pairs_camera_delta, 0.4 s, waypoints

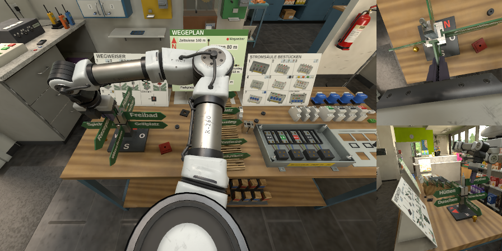R -306 -31 580, 0 39 92, 100 0 0, 3. Base. Camera 1462, 0 -65 -76

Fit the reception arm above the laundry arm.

position x=+0 y=+3 z=+4 grip=-3 | base forward=+0 left=+0 turn_left=+0.0
